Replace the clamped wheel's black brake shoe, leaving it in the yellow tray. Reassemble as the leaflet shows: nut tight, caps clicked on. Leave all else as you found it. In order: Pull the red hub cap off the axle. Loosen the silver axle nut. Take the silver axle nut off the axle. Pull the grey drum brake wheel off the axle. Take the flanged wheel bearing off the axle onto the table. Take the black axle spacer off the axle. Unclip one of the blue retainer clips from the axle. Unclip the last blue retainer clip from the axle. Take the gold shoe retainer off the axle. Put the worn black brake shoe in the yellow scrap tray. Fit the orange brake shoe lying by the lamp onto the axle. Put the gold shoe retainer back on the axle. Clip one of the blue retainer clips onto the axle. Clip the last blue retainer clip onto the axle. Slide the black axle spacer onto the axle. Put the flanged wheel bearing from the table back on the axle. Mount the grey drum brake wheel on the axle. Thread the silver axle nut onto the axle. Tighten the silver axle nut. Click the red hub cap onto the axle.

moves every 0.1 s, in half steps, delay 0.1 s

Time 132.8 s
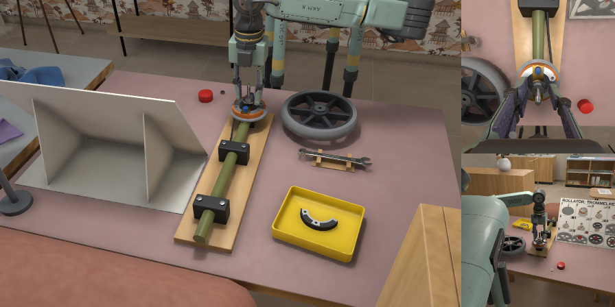C541 R504634464500600500403500524038e593589470

hold
R500474500500500500540
R501446502500498500540
R504430502500496500540
R512434500500494500540
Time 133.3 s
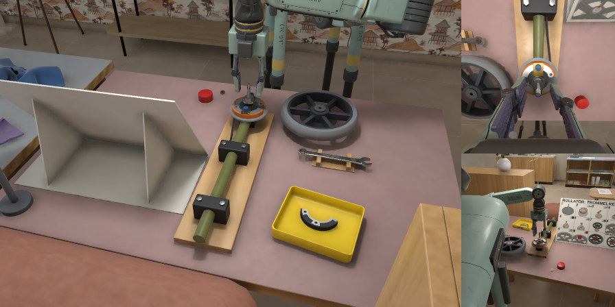C541 R504625465500600500403500523051e592585471

R538462499500488500533
R568494502500480500500
R589522502500474500500
R599538503500470500500
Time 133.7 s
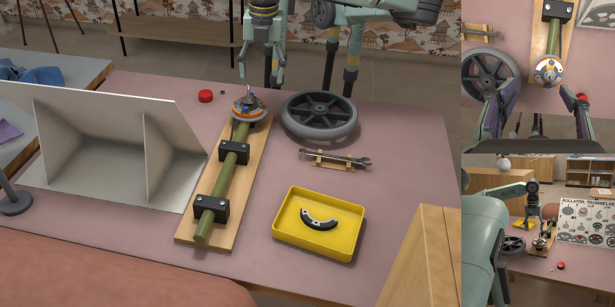C541 R514621465499600500401500512081e599583474

R600546504502470499500
R600550504502470499500
R599550503502470499500
R596550502501470497500
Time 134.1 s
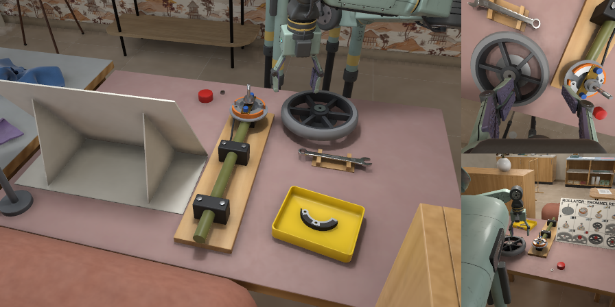C541 R535631466499600500400499490084e620589483

R582542502499474498500
R560530501500482500500
R539518501502488499500
R522508500
